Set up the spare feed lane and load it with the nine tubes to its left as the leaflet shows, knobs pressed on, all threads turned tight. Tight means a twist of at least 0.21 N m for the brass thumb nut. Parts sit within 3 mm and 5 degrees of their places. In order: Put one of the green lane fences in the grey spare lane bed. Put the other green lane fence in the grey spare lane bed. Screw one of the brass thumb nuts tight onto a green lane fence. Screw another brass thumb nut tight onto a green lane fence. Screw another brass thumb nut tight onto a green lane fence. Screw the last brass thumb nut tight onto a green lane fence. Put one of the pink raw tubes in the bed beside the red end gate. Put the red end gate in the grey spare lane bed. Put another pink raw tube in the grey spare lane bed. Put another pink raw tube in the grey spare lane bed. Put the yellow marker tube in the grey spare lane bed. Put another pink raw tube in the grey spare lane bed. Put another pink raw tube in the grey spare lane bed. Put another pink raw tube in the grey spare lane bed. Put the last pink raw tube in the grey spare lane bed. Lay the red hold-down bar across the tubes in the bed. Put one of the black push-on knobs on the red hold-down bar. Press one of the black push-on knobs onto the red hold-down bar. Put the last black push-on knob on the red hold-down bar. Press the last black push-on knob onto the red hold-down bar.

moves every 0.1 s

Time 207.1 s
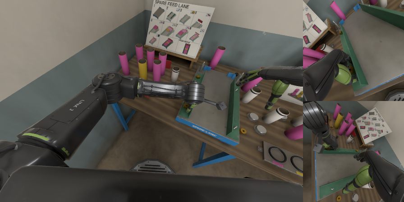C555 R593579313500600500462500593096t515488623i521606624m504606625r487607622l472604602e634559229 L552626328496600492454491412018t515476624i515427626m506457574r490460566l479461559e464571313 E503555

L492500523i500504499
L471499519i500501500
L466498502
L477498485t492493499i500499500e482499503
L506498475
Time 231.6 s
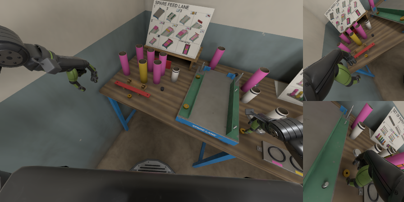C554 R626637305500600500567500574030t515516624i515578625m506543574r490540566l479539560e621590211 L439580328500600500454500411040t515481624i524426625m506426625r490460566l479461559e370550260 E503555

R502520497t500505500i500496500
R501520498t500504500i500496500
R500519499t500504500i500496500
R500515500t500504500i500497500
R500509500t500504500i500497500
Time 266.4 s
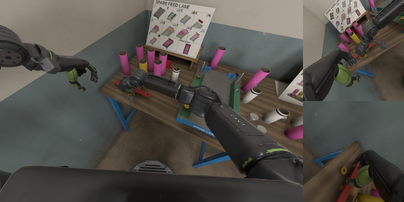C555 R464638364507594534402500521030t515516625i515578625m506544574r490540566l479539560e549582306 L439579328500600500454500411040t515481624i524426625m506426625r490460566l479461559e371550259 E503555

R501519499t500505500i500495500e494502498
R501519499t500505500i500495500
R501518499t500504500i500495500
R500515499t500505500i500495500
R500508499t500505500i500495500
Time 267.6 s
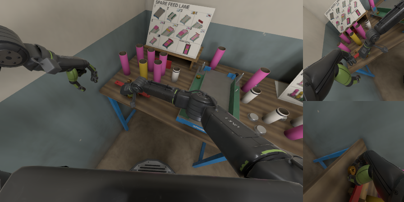C555 R464649364507594534402500521013t515527625i515567625m506544572r490540564l479539558e546586304 L439580328500600500453500411040t515481624i524426625m506426625r490460566l479461559e371550259 E503555

Rt501511497i501490497m500500497r500500497l501501497
Rm500500497r500500497
Ri501490498m500500497r500500497l500500498
Rm500500497r500500497l500500498
R502491499500501500500 L503499500500498500500
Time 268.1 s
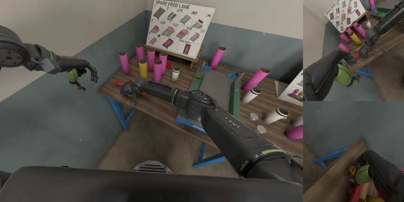C555 R464649364507594534402500521013t515528624i515567625m506544567r490540560l479540554e546586304 L439580328500600500453500411040t515481624i524426625m506426625r490460566l479461559e371550259 E503555

R503478500499502500500t500510498m500500497r500501498l500501498 L507499501500493500500
R510466502498506499500 L511498502500488500500
R522460503495511497500m500500497r500501498l500501498e517474513 L514498504500485500500
R533459505492515497500e522467514 L516499505500483501500
R538462505491516496500e521471510 L517499505500482501500
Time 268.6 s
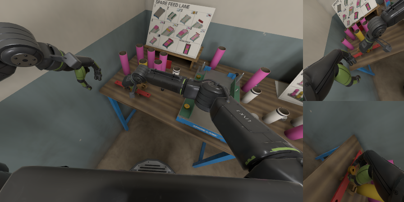C555 R473632366515596526407505536013t515528624i515567625m506544563r490541557l478541551e555575309 L445579330500600499475499403040t515481624i524426625m506426625r490460566l479461559e374551269 E503555

R540464504491516496500i502489497m500501500r499502499e520475507 L517498505500482500500
R541466502491516496500 L516498505501482500500
R542467500491517496500 L515498504501482501500
R543469497492517496500 L516498504500482501500
R544469493493517496500 L514498504500484500500
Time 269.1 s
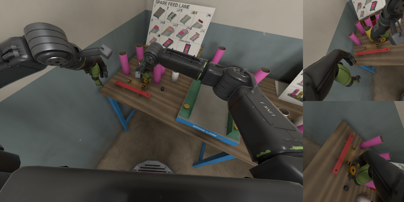C555 R495614366526596504422518560013t515527624i516566625m506545563r490543556l478542551e567564311 L453579333500600500509500400040t515481624i524426625m506426625r490460566l479461559e384551286 E503555

R544470488494518496500 L511499503500488500500
R544472483496519496500e529481496 L507499501500492500500
R543474479498518497500 L504499500
R544477476501518497500
R545482475503518496500
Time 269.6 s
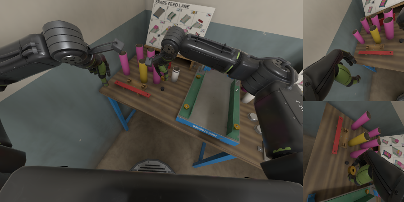C555 R516601358530595491445525580013t515527624i516566625m506545563r490543556l478542551e585555307 L455579334501600500522500402040t515481624i524426625m506426625r490460566l479461559e388550292 E503555

R545487475505518496500
R544492477507517497500
R544497478507517497500
R545502478507517496500e531500479
R546506479507517496500e529499478
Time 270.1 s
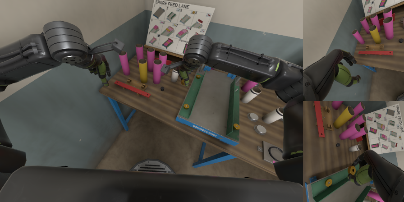C555 R542597345533594493479515597013t515527624i516566625m506545563r490543556l478542551e604555297 L455580335501600500521500402040t515481624i524426625m506426625r490460566l479461559e388551292 E503555

R546510479505517497500
R540512481503516498500
R531509486501513498500
R519508491500508498500t502511498i501490498 L500499499
R508503496
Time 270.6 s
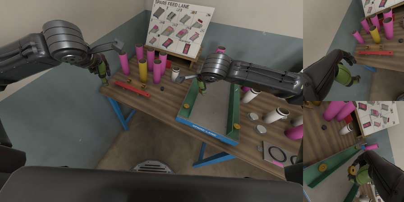C555 R561602337534593490504509599013t515527625i516567625m506545563r490543556l478542551e615556287 L455579335501600500521500402040t515481624i524426625m506426625r490460566l479461559e388550293 E503555

hold
hold
hold
hold
hold
R499499499 L500498498
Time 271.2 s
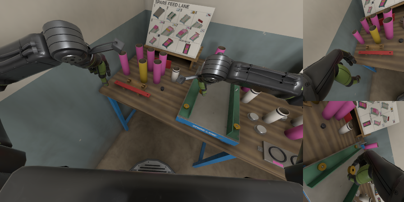C555 R562602337535593489505510599013t516528625i515567626m506545563r490543556l478542551e615556287 L455579335501600500521500402040t515481624i524426625m506426625r490460566l479461559e388550292 E503555

hold
hold
hold
B502500498
B508498494
B516496487
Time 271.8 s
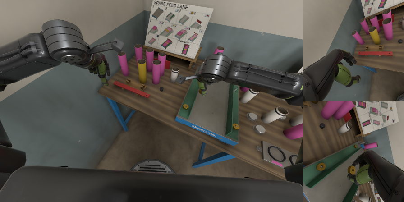C554 R562602338535593490505509599013t516528625i515567626m506545563r490543556l478542551e615556288 L455578335501600500521500402040t515481624i524426625m506426625r490460566l479461559e388550292 E503555

B525494479
Rt500510497i501489497 B532493473
B539491468
L502500501 B545489463
B549487459
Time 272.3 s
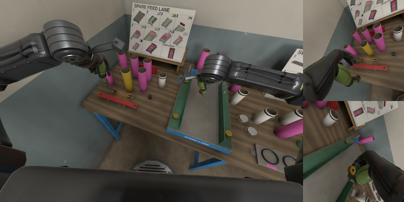C554 R562602338535593489505510599013t515528624i515567625m506545563r490543556l478542551e613556287 L456579335501600500521500402040t515481624i524426625m506426625r490460566l479461559e387550288 E503555

B552487456
B554486454
B555486454
B554486455
B552487456
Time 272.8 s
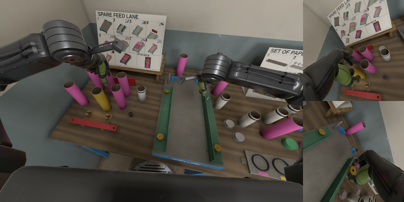C555 R562603337535593489505510599013t515528624i515567625m506545563r490543556l478542551e613556286 L456579334501600500521499402040t515481624i524426625m506426625r490460566l479461559e386550287 E503555

B549488459
B544489463
B538491468
B531493474
B524494481
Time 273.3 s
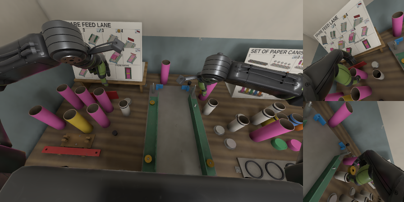C555 R561603336535593489505510599013t515528624i515567625m506545563r490543556l478542551e614556285 L455579334501600500521499402040t515481624i524426625m506426625r490460566l479461559e387550289 E503555

B515496487
B507498494
hold
hold
hold
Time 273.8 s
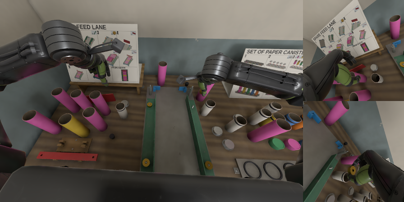C554 R561602337535593490505509599013t515528624i515567625m506545563r490543556l478542551e615556287 L455578334501600500521500402040t515481624i524426625m506426625r490460566l479461559e388550293 E503555

hold
hold
hold
hold
hold
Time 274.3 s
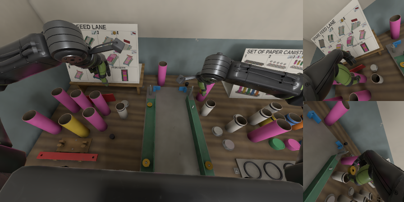C555 R561603337535593489505510599013t515528624i515567625m506545563r490543556l478542551e615556287 L456579334501600500521500402040t515481624i524426625m506426625r490460566l479461559e388550292 E503555

hold
R498513498
R496528499500499501500
R494541499
R494546498500499501500
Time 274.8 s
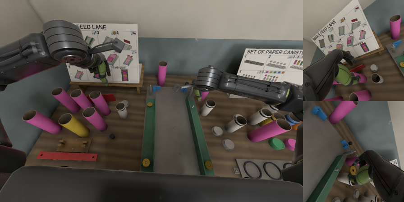C555 R559616337534593489504510599013t515528624i515567625m506545563r490543556l478542551e614562287 L456579335501600500521500402040t515481624i524426625m506426625r490460566l479461559e388550292 E503555

R496541497
R498530497t499510497e498512499
R499516498
hold
hold
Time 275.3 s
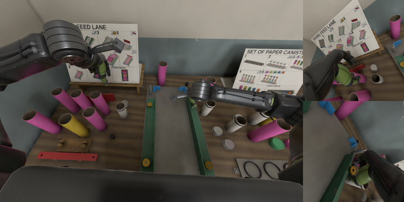C555 R558628336534594489503510599013t513527624i515567625m506545563r490543556l478542551e612568287 L456579334501600500521500402040t515481624i524426625m506426625r490460566l479461559e388550292 E503555

hold
R501499499
R503501499
R504503500t502510498
R504504500
R503504500
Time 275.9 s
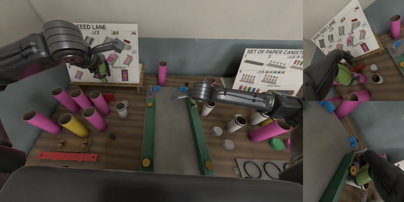C555 R560629337534594490503510599013t514527624i515566625m506545563r490543556l478542551e613568286 L456579334501600500521500402040t515481624i524426625m506426625r490460566l479461559e388550293 E503555

R501503500
R500503499
R500504499
R500504499
R500504498
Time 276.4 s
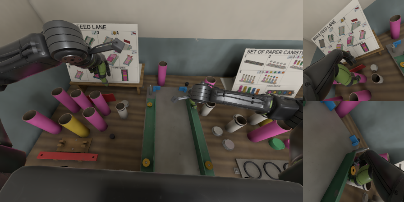C555 R560632337534594489503510599013t514527624i515566625m506545563r490543556l478542551e613570286 L456579334501600500521500402040t515481624i524426625m506426625r490460566l479461559e388550292 E503555

R500504498
R500504499
R500503499
R500503499
R501503499
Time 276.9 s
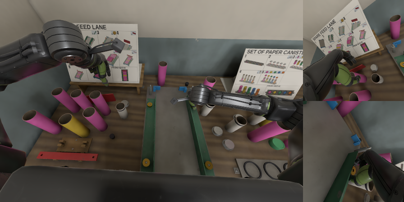C555 R560634337534594490503510599013t515527624i515566625m506545563r490543556l478542551e613571286 L456579334501600500521500402040t515481624i524426625m506426625r490460566l479461559e388550293 E503555

hold
R500499499
hold
hold
R501499499
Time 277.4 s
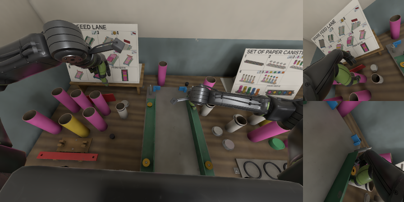C555 R560634337534594490503510599013t514527624i515566625m506545563r490543556l478542551e613571286 L456579335501600500521500402040t515481624i524426625m506426625r490460566l479461559e388550293 E503555

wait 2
R501500499t500508498i501493498
Rt500502500i500498500
Rt500499500i500501500
Rt500497500i500503500
Rt500496500i500504500
hold
Rm500499504r500500503l500500502
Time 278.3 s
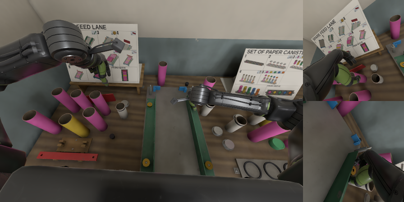C555 R560634337534594489503510599019t514523625i515570625m506545563r490543556l478542551e613571286 L456579335501600500521500402040t515481624i524426625m506426625r490460566l479461559e388550293 E503555

Rm500500506r500499504l500499503
R500499499501500501500t501500500m500500506r500498507l501498506
R501499499501500504500m500501504l500499504
R501498499500500507500m500500502r500501503l500500503
R502498499500501511500m500500502r500500502l500500502
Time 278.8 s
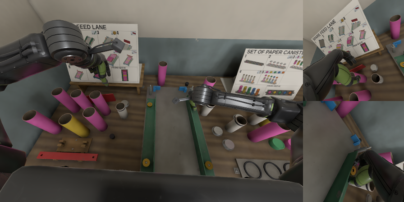C555 R560634337528595490503510599021t515522625i515571625m506545570r490541563l478540557e615571283 L456579334501600500521500402040t515481624i524426625m506426625r490460566l479461559e388550292 E503555

R503499499501501514500m500500502r500500502
R503499498501501515500m500500502
R503498498501501515500m500500502r500499501l501500501
R502499499501501512500r500499501
R502499500500501508500l501499501
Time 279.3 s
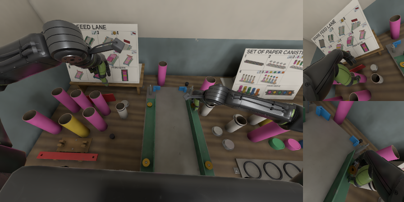C555 R561634336505599491502509600021t515522625i515571625m506544573r490540565l479540559e622570274 L456579335501600500521500402040t515481624i524426625m506426625r490460566l479461559e388550293 E503555

R501499500500501504500m500499501
hold
hold
Rt500502500i500499500
R500500499t500504499i500496499
R498501498t500509498i501492498m500500498r500501498l500500498
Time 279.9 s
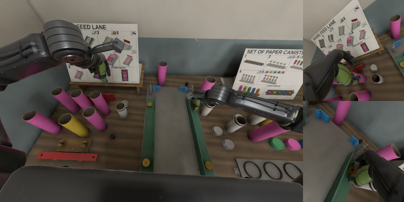C555 R561634337499600491503509600018t515524624i515570625m506543574r490540566l479539560e623569272 L456579335501600500521500402040t515481624i524426625m506426625r490460566l479461559e388550293 E503555

R494500494t499500500i500499500m500500501r500501500l500501500
R492498489t500498501i500502501r500500501l500500501
R498498489i500501501l500500501
R506499494
R510501509i501493500
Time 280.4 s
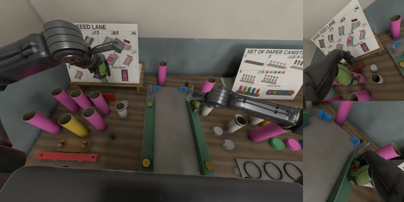C555 R560634334499600491503509600021t515524625i515576626m506543575r490540566l479539560e624570271 L456579334501600500521500402040t515481624i524426625m506426625r490460566l479461559e388550292 E503555

R509502521i500492499
R493500518e490502516
R479499507i500500499e488503518
R480497490t503510499i500501500
R492496477t504512498
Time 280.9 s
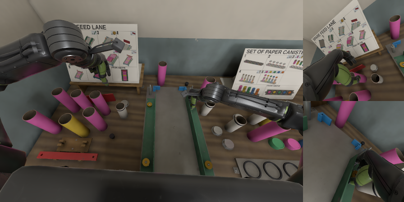C555 R556635338499600491503509600020t514521625i515569625m506543575r490540566l479539560e620571277 L456579335501600500521500402040t515481624i524426625m506426625r490460566l479461559e388550293 E503555

R508498479t502504499
R518499492t500499500
R519500511
R514502522i499494499
R494501518
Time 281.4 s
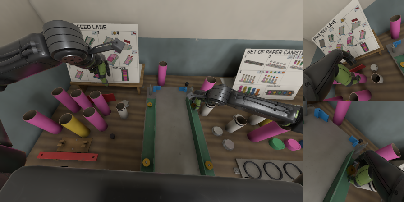C555 R562635338499600490503510599021t515521625i515570626m506543575r490540566l479539560e623569273 L456579335501600500521500402040t515481624i524426625m506426625r490460566l479461559e388550293 E503555

R479499507i500499500
R480497489t503509499e494502508
R491496477t504512499
R507497480t501504500
R517499492t500500501
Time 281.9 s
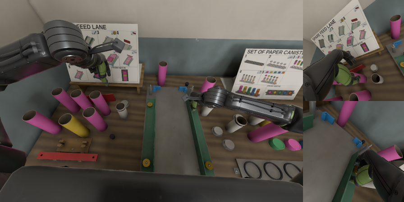C555 R557634333499600491503509600016t515526624i516571626m506543575r490540566l479539560e623570273 L456579334501600500521499402040t515481624i524426625m506426625r490460566l479461559e388550292 E503555

R519501511t500498500
R515503523i499494499
R495501519
R479499506i500499500
R479497489t503510500
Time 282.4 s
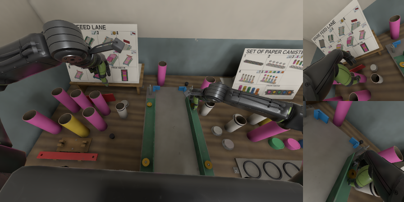C554 R559635340500600490503510599026t511515625i515569625m506543575r490540566l479539560e620571276 L455579335501600500521500402040t515481624i524426625m506426625r490460566l479461559e387550293 E503555

R491496477t504512499e504499494
R507497480t501504500e510493487
R517498493t500499500
R519501511
R514503522i499494499
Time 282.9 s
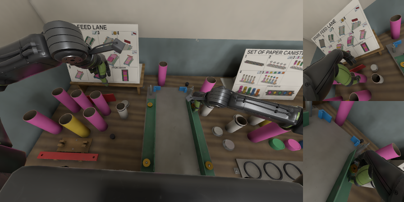C555 R561635336500600491503509600018t515524624i515572626m506543575r490540566l479539560e624569272 L456579334501600500521500402040t515481624i524426625m506426625r490460566l479461559e388550293 E503555

R494501518
R479499506i500499500
R480497489t503509499
R491496477t504512499
R507498480t501504500i499500500
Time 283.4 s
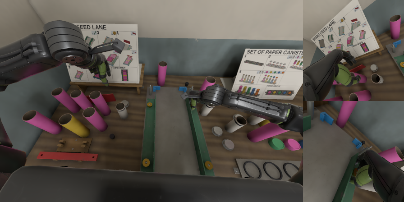C555 R556635335500600491503509600017t515524624i515569626m506543575r490540566l479539560e621571274 L456579335501600500521499402040t515481624i524426625m506426625r490460566l479461559e388550292 E503555

R517499493t500500501
R519501511t500498500
R514502522e497495508
R494500519i500496499
R479499507i501499500
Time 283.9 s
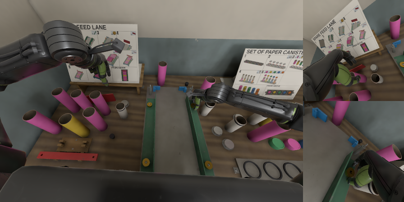C554 R560635340500600490503510599026t513516625i515570626m506543575r490540566l479539560e621569275 L455579335501600500521500402040t515481624i524426625m506426625r490460566l479461559e387550293 E503555

R480497489t502510500
R491496477t504512499
R507497480t501504500
R517499492t500499500
R519501511i499499499
